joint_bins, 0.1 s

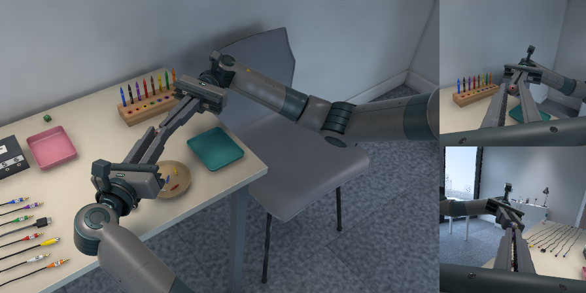R joints 28 35 2 79 -61 80 -72, 671 -310 922, 33 94 1, 94 -33 2, 5. L joints 51 -12 -25 54 94 -69 121, 680 -277 933, -12 -99 -4, -96 10 25, 22. Torso joints 619. Camera 433 305 1519, 13 -69 -71, -98 -19 0

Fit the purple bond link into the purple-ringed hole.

128 128 128 127 128 129 127 0 128 128 128 128 128 128 128 0 128
